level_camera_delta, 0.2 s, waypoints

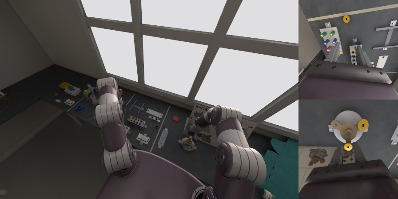R 339 832 332, 0 100 0, -97 1 24, 33. L -248 788 529, 0 100 -2, 68 1 73, 50. Base. Camera 916, 0 75 66, 100 0 0

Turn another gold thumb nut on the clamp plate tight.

R500507500500468500500 L500500500 B500500500
